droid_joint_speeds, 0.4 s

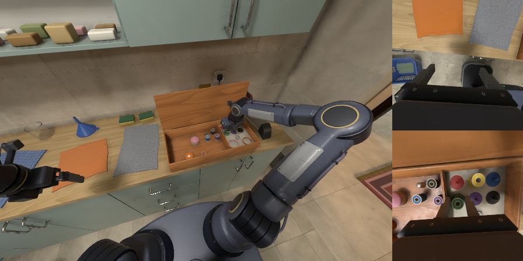R joints 54 30 51 102 -54 51 21, 490 -345 75, 26 0 -97, -1 -100 -1, 35. L joints -29 -23 -33 115 -32 70 1, 315 362 221, 25 0 -97, 0 -100 0, 110. Torso joints 505. Base. Head -16 49. Camera 47 -22 657, 63 -19 -75, -28 -96 0

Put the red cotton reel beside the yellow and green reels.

[0.04, -0.14, 0.13, -0.07, 0.19, 0.16, -0.11, 0.68, 0.00, 0.00, 0.00, 0.00, 0.00, 0.00, 0.00, 0.00, -0.001, 0.000, 0.000, 0.000, 0.00, 0.00]
